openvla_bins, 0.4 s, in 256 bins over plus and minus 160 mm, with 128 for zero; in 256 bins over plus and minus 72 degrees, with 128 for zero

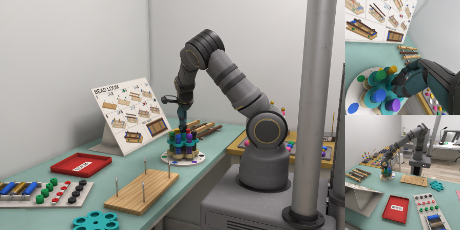R 40 46 1368, 0 98 22, 8 -22 97, 28, tips 16 19 104, 18 59 105, 4 60 105. Base. Camera 501, -1 -97 -23

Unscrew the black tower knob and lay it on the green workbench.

128 126 127 128 68 113 42 128 128 128 128 127 128 128 128 128 128 128 128
